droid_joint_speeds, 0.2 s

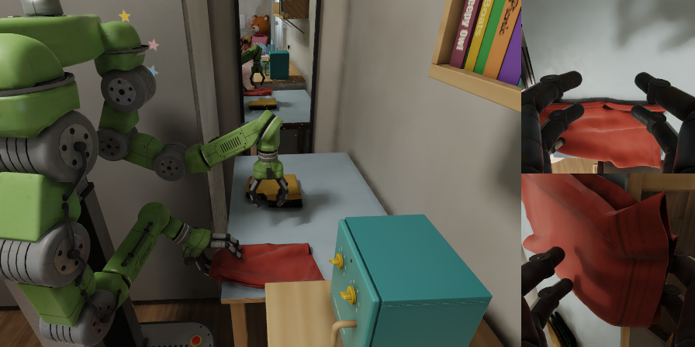R joints -78 -27 19 104 101 103 45, 317 40 768, 74 0 -67, -67 0 -74, 79, tips 18 -49 147, 18 47 147, -18 47 147, -18 -46 147. L joints -2 -26 79 64 111 159 -67, 450 183 888, 0 0 -100, 100 0 0, 50, tips 19 33 146, 18 -33 146, -18 -33 147, -18 33 146. Torso joints 675. Base. Camera 407 -654 1444, 2 88 -48, 100 -4 -2

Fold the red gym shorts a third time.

[-0.04, -0.02, 0.02, 0.02, -0.03, 0.06, -0.01, 0.43, 0.000, 0.009, 0.000, 0.000, -0.013, 0.000, 0.000, -0.013, 0.000, 0.000, 0.014, 0.000, 0.00, 0.00, 0.00, 0.00, 0.00, 0.00, 0.00, 0.60, 0.000, 0.000, 0.000, 0.000, 0.000, 0.000, 0.000, 0.000, 0.000, 0.000, 0.000, 0.000, 0.000, 0.000, 0.000, 0.00]
